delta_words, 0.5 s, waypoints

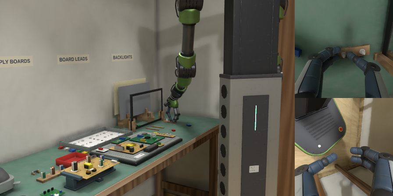R 568 666 1639, -67 74 2, -71 -65 28, 28, tips 0 -23 129, 12 22 131, -12 22 131. L 165 460 2045, 0 100 0, -66 -1 75, 15, tips 0 16 145, 12 -16 146, -12 -16 146. Base. Camera 1267, 0 15 99, 100 2 0

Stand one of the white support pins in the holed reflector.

R right 0 open 1t500500500i500500500m500500500 L right 0 close 15t500490499i500498500m500509498 B500500500
